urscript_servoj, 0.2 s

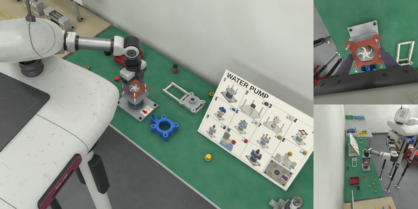R joints -66 98 94 127 85 83 42, 622 18 128, -1 1 -100, 97 -22 -1, 75. Torso joints 669. Base. Camera -206 -543 1250, 55 30 -78, 47 -88 -1
servoj([-1.1472, 1.7124, 1.6368, 2.2153, 1.4898, 1.4437, 0.7403])
rq_move(81)
set_torso([0.669])
set_base([0.000, 0.000, 0.0000])

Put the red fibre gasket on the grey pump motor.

servoj([-1.1389, 1.6835, 1.6970, 2.2169, 1.5508, 1.4117, 0.7295])
rq_move(95)
set_base([0.000, 0.000, -0.0001])
